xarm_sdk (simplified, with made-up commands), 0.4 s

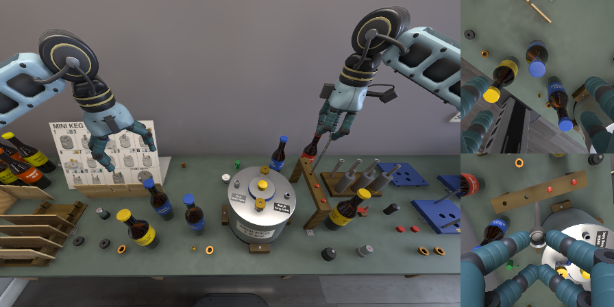R 492 -265 1096, 0 0 -100, -96 27 0, 11, tips 18 -13 131, 19 15 131, -19 7 130, -19 -5 130. L 433 259 1072, 0 0 -100, 66 -75 0, 86, tips 19 51 131, 19 -51 131, -19 -51 131, -19 51 131. Base. Head 0 45. Camera 135 0 1369, 70 0 -71, 0 -100 0
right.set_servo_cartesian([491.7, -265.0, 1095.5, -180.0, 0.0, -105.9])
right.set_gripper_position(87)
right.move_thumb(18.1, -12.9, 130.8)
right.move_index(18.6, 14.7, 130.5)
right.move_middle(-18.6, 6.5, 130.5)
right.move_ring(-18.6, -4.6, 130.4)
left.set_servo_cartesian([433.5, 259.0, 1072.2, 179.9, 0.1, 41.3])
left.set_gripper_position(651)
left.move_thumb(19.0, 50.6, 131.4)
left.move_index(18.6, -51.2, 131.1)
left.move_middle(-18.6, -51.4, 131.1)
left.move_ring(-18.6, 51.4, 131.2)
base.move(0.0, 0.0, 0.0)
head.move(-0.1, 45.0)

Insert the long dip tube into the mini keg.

right.set_servo_cartesian([465.1, -243.9, 1103.1, -180.0, 0.0, -64.2])
right.set_gripper_position(0)
right.move_thumb(18.2, -4.7, 127.4)
right.move_index(18.6, 2.2, 125.6)
right.move_middle(-18.6, -6.0, 124.3)
right.move_ring(-18.6, 8.2, 123.8)
left.set_servo_cartesian([433.4, 259.1, 1072.3, 179.9, 0.1, 41.3])
left.move_thumb(19.0, 51.3, 131.0)
left.move_index(18.6, -50.9, 131.1)
left.move_middle(-18.6, -50.7, 131.8)
left.move_ring(-18.6, 50.7, 131.1)
base.move(0.0, 0.1, 0.0)
